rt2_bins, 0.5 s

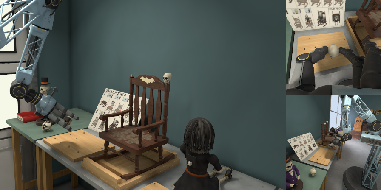R 525 299 166, 79 -7 -61, -6 -100 3, 28, tips 0 -27 175, 30 97 175, 0 25 178, -30 104 172. Camera 108 -1022 589, 55 81 -21, 83 -55 4

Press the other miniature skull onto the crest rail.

0 143 111 212 128 128 128 232 128 128 128 128 126 128 128 128 128 128 122 131
